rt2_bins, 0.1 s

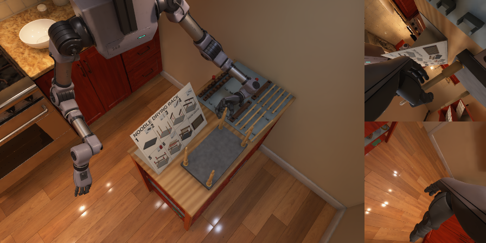R 300 -495 46, -40 -46 -79, 91 -8 -41, 96, tips 15 -12 123, 26 105 124, 5 106 125, -16 106 122, -40 102 103. L 450 299 130, 68 -73 0, 73 68 0, 33, tips 15 -23 124, 23 -71 125, 5 -71 125, -11 -40 65, -27 -38 59. Base. Camera 865 -268 1204, -42 29 -86, 57 82 0

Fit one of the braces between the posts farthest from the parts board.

0 128 128 128 128 128 128 0 128 128 128 128 128 128 128 128 128 128 128 128 128 128 128 125 131 128 130 126 128 167 128 128 128 128 128 128 128 128 128 128 128 128 128 128 128 128 128 128
